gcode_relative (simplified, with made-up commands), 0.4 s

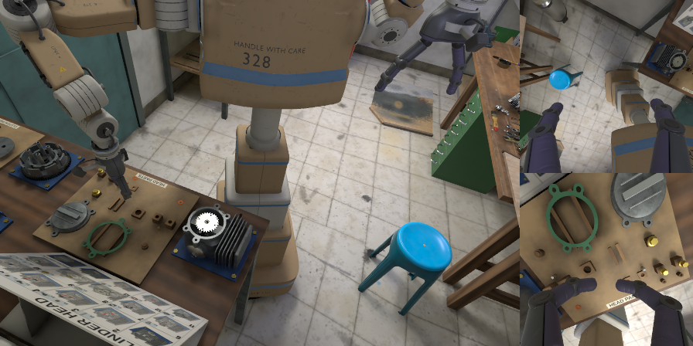R 276 -426 82, 0 0 -100, -83 -56 0, 24, tips 0 -21 130, 0 20 130. L 345 219 486, 0 0 -100, 0 -100 0, 126, tips 0 75 146, 0 -74 147. Base. Camera 841 -165 790, -66 14 -74, 9 99 10

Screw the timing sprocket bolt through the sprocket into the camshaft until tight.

T1 G91 G1 X-33.1 Y-72.5 Z-16.8 A-0.1 B-0.1 C18.6 S23.8
T2 G91 G1 X0.0 Y0.3 Z-0.1
